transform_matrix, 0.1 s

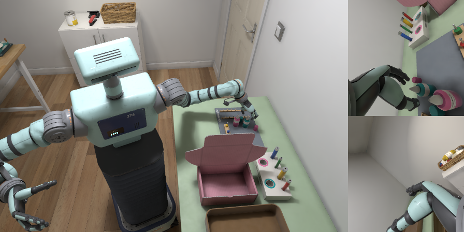R 413 -244 1269, 29 95 10, 96 -29 -2, 81, tips 13 -10 103, 18 89 104, 3 90 105. L 101 664 902, -13 28 -95, -91 -41 0, 45, tips 13 -11 105, 20 -67 106, 5 -69 105. Base. Camera 751 -40 1804, -65 26 -72, 39 92 -2
right matrix: -0.008 0.956 0.293 0.413 -0.100 -0.293 0.951 -0.244 0.995 -0.021 0.098 1.269; gripper: 0.081; thumb: 0.013 -0.010 0.103; index: 0.018 0.089 0.104; middle: 0.003 0.090 0.105
left matrix: 0.390 -0.911 -0.131 0.101 -0.866 -0.412 0.282 0.664 -0.311 0.004 -0.950 0.902; gripper: 0.045; thumb: 0.013 -0.011 0.105; index: 0.020 -0.067 0.106; middle: 0.005 -0.069 0.105
base: 0.000 0.000 0.000

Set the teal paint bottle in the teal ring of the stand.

left matrix: 0.391 -0.911 -0.131 0.101 -0.866 -0.412 0.282 0.664 -0.311 0.004 -0.950 0.892; gripper: 0.040; thumb: 0.013 -0.016 0.105; index: 0.020 -0.066 0.106; middle: 0.005 -0.068 0.105
